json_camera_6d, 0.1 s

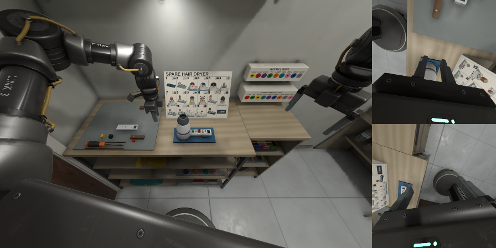R 396 -19 410, 0 65 76, 52 65 -56, 110. L -153 -39 647, 0 65 76, -1 -76 65, 32. Base. Camera 640, 0 -65 -76
{"right": {"position": [0.396, -0.019, 0.410], "rotation": [0.856, -0.395, 0.333, 0.517, 0.651, -0.557], "gripper": 0.110}, "left": {"position": [-0.153, -0.039, 0.647], "rotation": [-1.000, 0.007, -0.001, -0.006, -0.757, 0.654], "gripper": 0.032}, "base": [0.000, 0.000, 0.000]}

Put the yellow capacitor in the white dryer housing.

{"right": {"position": [0.396, -0.019, 0.410], "rotation": [0.856, -0.396, 0.332, 0.517, 0.650, -0.557], "gripper": 0.110}, "left": {"position": [-0.207, -0.028, 0.656], "rotation": [-1.000, 0.000, 0.004, 0.003, -0.757, 0.653], "gripper": 0.032}, "base": [0.000, 0.000, 0.000]}
